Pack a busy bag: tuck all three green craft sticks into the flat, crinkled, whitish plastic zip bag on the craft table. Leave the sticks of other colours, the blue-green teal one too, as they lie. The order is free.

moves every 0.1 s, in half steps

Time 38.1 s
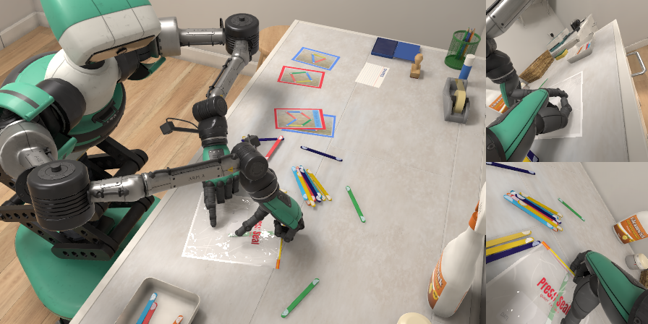C543 R520708419477597492597523504070t499472613i517570608m506543574r490541566l479539560e428651390 L490710439505597476478525594000t532422594i529390622m506460564r490462558l478462555e502665556

R494498501
R490498500
R490498498 Li499503500
R490498498
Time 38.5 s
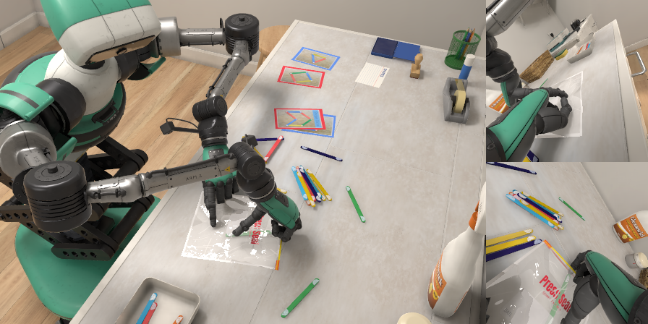C543 R518708418477597492597523504070t499472613i517570608m506543574r490541566l479539560e427651389 L490710439505597476478525594000t532422594i529391622m506460564r490462558l478462555e502665556

R490498498
R492498501 Li500502501
R498500502 Li500504502
R514500500
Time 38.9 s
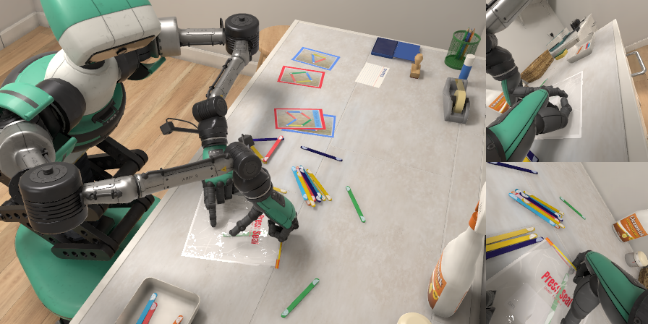C543 R517708418477597492597523504070t499472613i517570608m506543574r490541566l479539560e426651388 L490710439505597476478524594000t532422594i529391621m506460564r490462558l478462555e502665556

R529500499 Li500502501
R537498498
R535496496e525496521
R525494496
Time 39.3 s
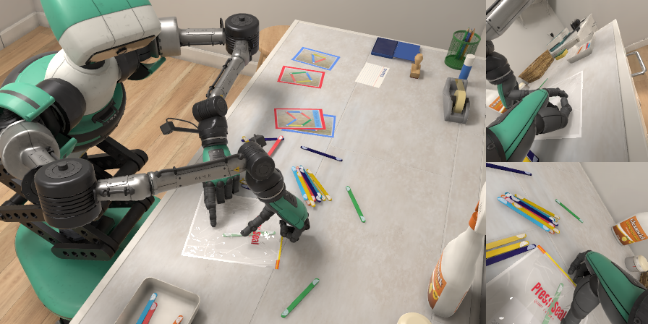C543 R524707418477597492597524504070t499472613i517570608m506543574r490541566l479539560e431651392 L490710439505597476478524594000t532422594i529391621m506460564r490462558l478462555e502665556

R513496496 Li500501501
R504498499
hold
hold
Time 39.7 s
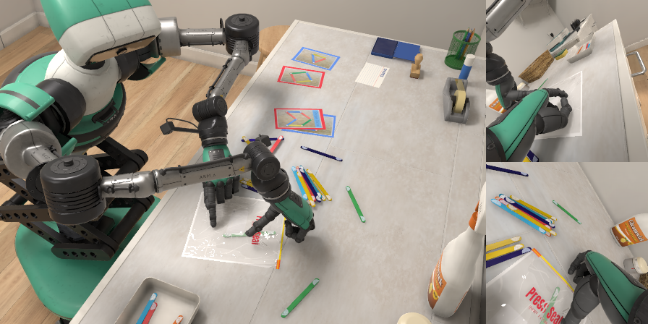C543 R525707418477597492597524504070t499472613i517570608m506543574r490541566l479539560e433651393 L490710439505597476478524594000t532422594i529389622m506460564r490462558l478462555e502665556

hold
R503476494t517521512i501495500
R504454489500504498500t517527512 Li500503500
R511444473499520494500t513524509i501495500
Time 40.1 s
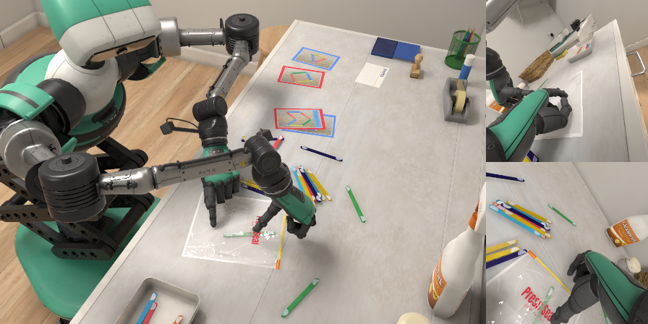C543 R526701416478597492597522501047t513492624i518566608m506543574r490541566l479539560e432649393 L490710439505597476478524594000t532422594i529390621m506460564r490462558l478462555e502665556

R516450454500538490500t504513502i500498500
R528462432499550484500t501508499 Li499502501
R533476412499554482500t500508494e497486504
R537498405499556482500t500510488
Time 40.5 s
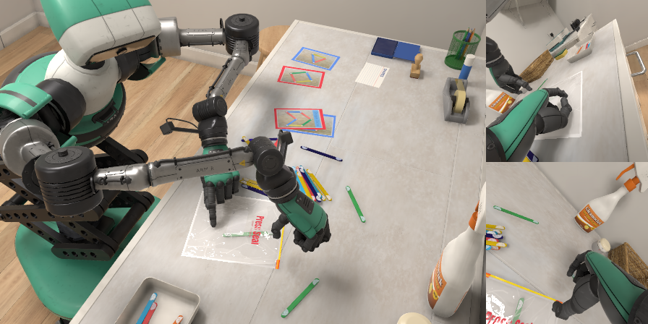C543 R533694401487599499593512466033t516506621i518564608m506543574r490541566l479539560e432646394 L490710439505597476478524594000t532422594i529390621m506460564r490462558l478462555e502665556

R536514411497554481500t501514483
R529532428497550483500t501512487
R519540447498542486500t501510493
R512546468498528489500t501509498
